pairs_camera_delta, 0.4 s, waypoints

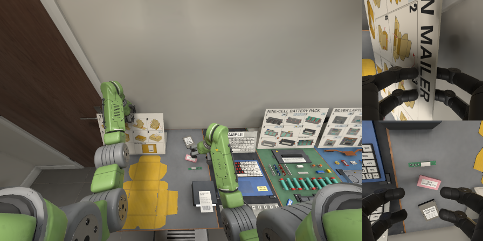R 113 199 699, -14 57 81, -99 -7 -12, 48, tips 18 -32 131, 18 32 130, -18 32 130, -18 -32 130. L -321 -18 782, 0 49 87, 0 -87 49, 16, tips 18 19 131, 18 -14 128, -18 -13 128, -18 18 131. Base. Camera 810, 0 -66 -75

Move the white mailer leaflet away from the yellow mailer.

R: position x=+0 y=+0 z=+0 thumb thumb_x=+0 thumb_y=+0 thumb_z=+0 index index_x=+0 index_y=+0 index_z=+0 middle middle_x=+0 middle_y=+0 middle_z=+0 ring ring_x=+0 ring_y=+0 ring_z=+0 | L: position x=+0 y=+1 z=+0 rotation rx=+0.0 ry=+0.1 rz=+0.0 grip=+16 thumb thumb_x=+0 thumb_y=+5 thumb_z=+0 index index_x=+0 index_y=-11 index_z=+3 middle middle_x=+0 middle_y=-11 middle_z=+2 ring ring_x=+0 ring_y=+5 ring_z=-1 | base forward=+0 left=+0 turn_left=+0.0
